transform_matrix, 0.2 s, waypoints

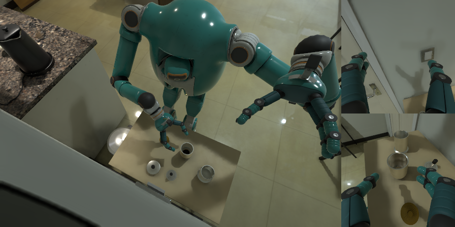R 377 135 86, 24 76 -60, 95 -30 -1, 82, tips 0 -50 146, 12 49 147, -12 49 147. L 420 361 527, 99 -11 -7, -13 -95 -29, 126, tips 0 75 145, 12 -74 147, -12 -74 147. Base. Camera 623 227 835, -42 -22 -88, -44 90 -2
right matrix: 0.188 0.954 0.235 0.377 0.575 -0.301 0.761 0.135 0.796 -0.008 -0.605 0.086; gripper: 0.082; thumb: 0.000 -0.050 0.146; index: 0.012 0.049 0.147; middle: -0.012 0.049 0.147
left matrix: 0.033 -0.127 0.991 0.420 -0.298 -0.948 -0.112 0.361 0.954 -0.292 -0.070 0.527; gripper: 0.126; thumb: 0.000 0.075 0.145; index: 0.012 -0.074 0.147; middle: -0.012 -0.074 0.147
base: 0.000 0.000 0.000

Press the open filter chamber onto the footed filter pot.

right matrix: 0.188 0.954 0.235 0.384 0.575 -0.300 0.761 0.157 0.796 -0.008 -0.605 0.073; gripper: 0.071; thumb: 0.000 -0.044 0.146; index: 0.012 0.045 0.147; middle: -0.012 0.045 0.147
left matrix: 0.034 -0.127 0.991 0.420 -0.298 -0.948 -0.112 0.361 0.954 -0.292 -0.070 0.527
